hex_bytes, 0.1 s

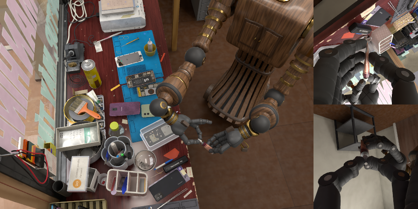R 157 1157 428, 73 57 -38, 50 -7 86, 2, tips 0 -11 145, 23 89 140, 0 9 146, -23 88 140. L 221 1199 398, -81 52 -28, -9 -57 -81, 2, tips 0 12 144, 23 -7 146, 0 -8 147, -23 -9 147. Camera 1317, -2 89 46, 100 2 0

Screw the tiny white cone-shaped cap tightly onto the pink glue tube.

8027FE7F1800800800FFF80081C7EE8007F580C8007D57ED8007E88067FF7FF800800800800FFF800800800800800800800800800800800800
